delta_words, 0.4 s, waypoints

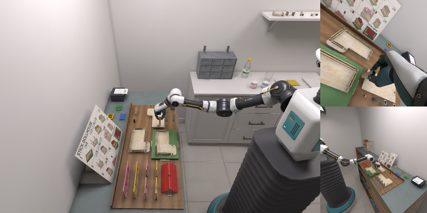R -1 977 1062, 1 100 0, -100 1 6, 2, tips 15 33 124, 16 56 126, 7 44 65, -10 41 58, -21 41 53. Base. Camera 1119, 0 63 77, 100 0 0

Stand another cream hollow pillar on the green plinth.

R left 22 down 4 near 26 tipaway 1 close 2t500508498i501492497m500501499r500500500l500501499 B500500500
